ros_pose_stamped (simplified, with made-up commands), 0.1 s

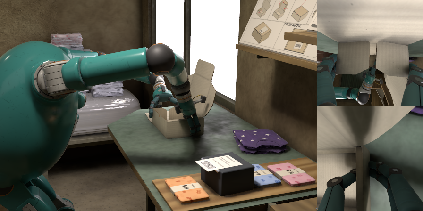R 589 -136 27, 32 9 -94, 0 -100 -9, 3, tips 0 -18 143, 12 2 144, -12 2 145. L 558 67 49, -6 -89 -45, 100 -7 1, 126, tips 0 91 136, 12 -80 143, -12 -81 142. Base. Camera -38 -1553 571, 31 91 -27, 95 -32 0
right_pose: {position: {x: 0.5893, y: -0.1361, z: 0.0269}, orientation: {x: -0.986, y: 0.008, z: -0.162, w: 0.046}}
right_gripper: {position: 0.0033}
right_thumb: {thumb_x: 0.0000, thumb_y: -0.0180, thumb_z: 0.1427}
right_index: {index_x: 0.0115, index_y: 0.0024, index_z: 0.1441}
right_middle: {middle_x: -0.0115, middle_y: 0.0024, middle_z: 0.1448}
left_pose: {position: {x: 0.5579, y: 0.0675, z: 0.0492}, orientation: {x: 0.623, y: 0.580, z: -0.381, w: 0.360}}
left_gripper: {position: 0.1261}
left_thumb: {thumb_x: 0.0000, thumb_y: 0.0914, thumb_z: 0.1358}
left_index: {index_x: 0.0115, index_y: -0.0797, index_z: 0.1432}
left_middle: {middle_x: -0.0115, middle_y: -0.0806, middle_z: 0.1425}
base: {forward: 0.0000, left: 0.0000, turn_left: 0.000}

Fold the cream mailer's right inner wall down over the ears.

right_pose: {position: {x: 0.5891, y: -0.1330, z: 0.0282}, orientation: {x: -0.985, y: 0.006, z: -0.163, w: 0.050}}
right_gripper: {position: 0.0000}
right_thumb: {thumb_x: 0.0000, thumb_y: 0.0051, thumb_z: 0.1317}
right_index: {index_x: 0.0115, index_y: -0.0190, index_z: 0.1314}
right_middle: {middle_x: -0.0115, middle_y: -0.0209, middle_z: 0.1310}
left_pose: {position: {x: 0.5573, y: 0.0648, z: 0.0491}, orientation: {x: 0.623, y: 0.579, z: -0.383, w: 0.360}}
left_thumb: {thumb_x: 0.0000, thumb_y: 0.0944, thumb_z: 0.1328}
left_index: {index_x: 0.0115, index_y: -0.0827, index_z: 0.1412}
left_middle: {middle_x: -0.0115, middle_y: -0.0836, middle_z: 0.1405}
base: {forward: 0.0000, left: -0.0001, turn_left: 0.000}
